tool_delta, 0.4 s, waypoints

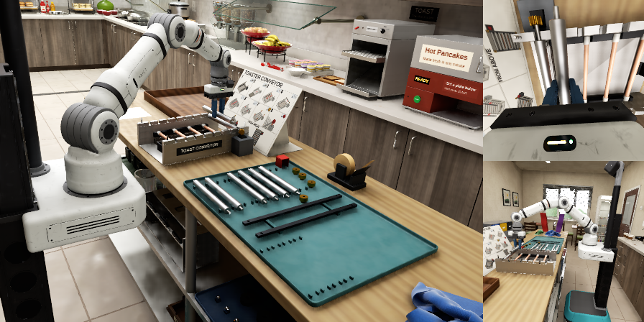R -68 497 1633, -1 100 0, -81 -1 -59, 22. Base. Camera 635, 2 39 92, 100 -6 0

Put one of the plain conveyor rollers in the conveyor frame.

R479500536500500500478 B500500500
